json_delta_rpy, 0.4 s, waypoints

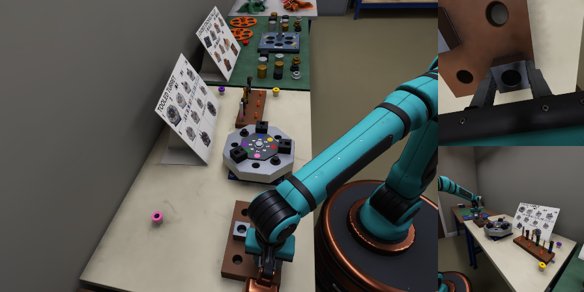R 540 406 862, 0 0 -100, -100 4 0, 44. Camera 557 710 1573, 19 -70 -69, -98 -19 -7

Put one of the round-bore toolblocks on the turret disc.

{"arm": {"position": {"x": 3.8, "y": -10.8, "z": 47.7}, "rotation": {"roll": 0.2, "pitch": -0.2, "yaw": -0.2}, "grip": 0.29}}
